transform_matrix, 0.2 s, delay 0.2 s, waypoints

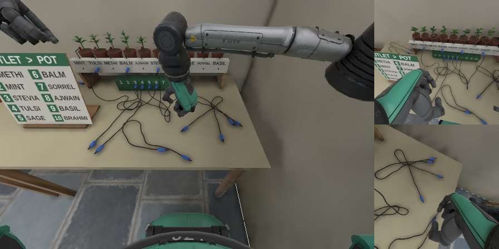R 457 43 195, 20 53 -82, -16 -81 -56, 14, tips 17 27 106, 17 67 108, 6 44 74, -10 40 66, -21 39 60. L 478 315 376, -9 -54 -84, -82 -44 37, 15, tips 17 -26 106, 17 -68 108, 7 -44 74, -10 -40 66, -21 -40 59. Base. Head 0 43. Camera 137 0 489, 64 0 -77, 0 -100 0
right matrix: 0.966 -0.161 0.202 0.457 -0.246 -0.813 0.528 0.043 0.080 -0.560 -0.825 0.195; gripper: 0.014; thumb: 0.017 0.027 0.106; index: 0.017 0.067 0.108; middle: 0.006 0.044 0.074; ring: -0.010 0.040 0.066; little: -0.021 0.039 0.060
left matrix: 0.565 -0.820 -0.091 0.478 -0.722 -0.438 -0.536 0.315 0.399 0.369 -0.839 0.376; gripper: 0.015; thumb: 0.017 -0.026 0.106; index: 0.017 -0.068 0.108; middle: 0.007 -0.044 0.074; ring: -0.010 -0.040 0.066; little: -0.021 -0.040 0.059
base: 0.000 0.000 0.000
head: 0.001 0.750

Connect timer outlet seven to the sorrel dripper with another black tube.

right matrix: 0.914 -0.309 0.263 0.452 -0.400 -0.797 0.452 0.039 0.070 -0.518 -0.852 0.187; thumb: 0.017 0.026 0.107
left matrix: 0.534 -0.838 -0.114 0.478 -0.749 -0.405 -0.525 0.319 0.393 0.366 -0.844 0.375; middle: 0.007 -0.044 0.075; ring: -0.010 -0.040 0.065
base: 0.000 0.000 0.001
